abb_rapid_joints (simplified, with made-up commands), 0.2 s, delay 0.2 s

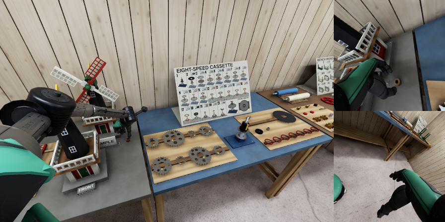R joints -58 10 37 108 76 -37 -57, 115 -449 791, 1 1 -100, 100 0 1, 96, tips 15 -12 123, 21 106 124, 4 106 125, -13 107 122, -28 104 102. L joints 79 53 -119 60 59 -55 106, 511 546 876, -1 0 -100, -25 -97 1, 43, tips 14 -18 124, 24 -76 125, 6 -76 125, -10 -41 66, -22 -39 59. Torso joints 392. Base. Head 29 34. Camera 84 43 1468, 72 40 -57, 48 -88 -1
T_ROB_R: MoveAbsJ [-58.1,10.5,36.5,108.2,75.9,-36.9,-57.2], v10, fine, tool0;
T_ROB_R: g_MoveTo 96.0;
T_ROB_R: Set_thumb [15.0,-12.1,123.0];
T_ROB_R: Set_index [21.1,105.7,124.2];
T_ROB_R: Set_middle [4.0,106.4,125.3];
T_ROB_R: Set_ring [-12.5,106.8,121.6];
T_ROB_R: Set_little [-28.1,104.4,102.2];
T_ROB_L: MoveAbsJ [78.9,52.9,-119.3,59.7,59.5,-55.4,106.3], v10, fine, tool0;
T_ROB_L: g_MoveTo 43.2;
T_ROB_L: Set_thumb [14.5,-17.7,124.5];
T_ROB_L: Set_index [23.6,-75.7,125.3];
T_ROB_L: Set_middle [5.9,-75.9,125.2];
T_ROB_L: Set_ring [-10.1,-40.7,65.8];
T_ROB_L: Set_little [-21.7,-39.3,59.2];
Set_torso [392.2];
Set_base [0.0,0.0,0.0];
Set_head [28.6,34.4];

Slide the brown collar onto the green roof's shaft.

T_ROB_R: MoveAbsJ [-58.1,10.5,36.6,108.3,76.0,-36.9,-57.3], v10, fine, tool0;
T_ROB_R: Set_thumb [14.9,-12.0,123.1];
T_ROB_R: Set_index [21.1,105.6,124.3];
T_ROB_R: Set_middle [3.9,106.3,125.3];
T_ROB_R: Set_ring [-12.6,106.7,121.6];
T_ROB_R: Set_little [-28.2,104.3,102.2];
T_ROB_L: MoveAbsJ [73.9,49.1,-118.4,53.5,59.7,-51.9,107.0], v150, fine, tool0;
T_ROB_L: g_MoveTo 43.4;
T_ROB_L: Set_thumb [14.6,-17.5,124.5];
T_ROB_L: Set_index [23.6,-76.1,125.3];
T_ROB_L: Set_ring [-10.2,-40.5,66.4];
T_ROB_L: Set_little [-21.6,-39.4,59.7];
Set_base [0.1,-0.1,0.0];
